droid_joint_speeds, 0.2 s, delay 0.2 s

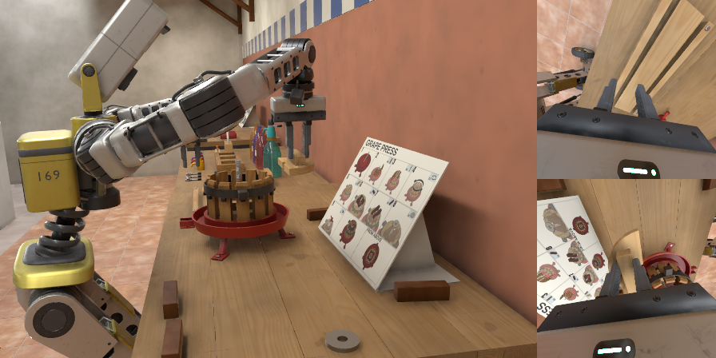R joints 124 56 -101 92 -67 102 -37, 440 -286 280, 3 9 -100, -97 25 -1, 23. L joints 93 82 -79 118 -83 102 -52, 350 361 159, 0 0 -100, 100 2 0, 34. Torso joints 327. Base. Camera -2 -1181 445, 37 90 -22, 92 -39 -3

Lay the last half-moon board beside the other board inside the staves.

[-0.15, -0.64, 0.24, -0.08, 0.16, -0.04, -0.79, 0.99, -0.01, 0.00, -0.01, 0.00, -0.01, -0.01, 0.00, 0.69, 0.004, 0.000, 0.000, 0.00]
